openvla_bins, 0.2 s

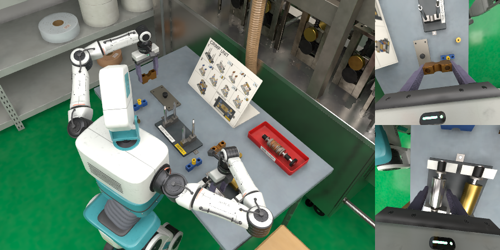R 131 301 1544, -15 71 69, 78 -34 52, 60. L -201 -252 1768, 0 64 77, -80 46 -38, 84. Base. Camera 1422, 0 -64 -77

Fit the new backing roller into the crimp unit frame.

128 129 129 128 128 128 120 128 128 128 128 128 128 147 128 128 128
